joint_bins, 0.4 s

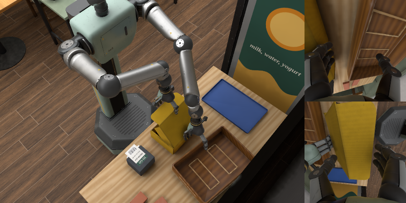R joints 106 10 -111 101 -70 5 -2, 502 -3 235, 12 0 -99, -99 -5 -12, 95, tips 0 -57 145, 23 56 147, 0 56 147, -23 55 147. L joints 86 -2 -125 46 -43 12 -31, 721 -3 99, 27 -17 -95, 96 0 27, 110, tips 0 65 145, 23 -63 147, 0 -63 147, -23 -63 147. Torso joints 795. Base. Camera 1070 -594 1646, -40 34 -85, 71 70 -5

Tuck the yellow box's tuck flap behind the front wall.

126 126 127 116 128 138 118 211 128 128 128 128 128 128 128 128 128 128 128 128 128 128 128 128 128 128 128 223 128 128 128 128 128 128 128 128 128 128 128 128 128 128 128 128
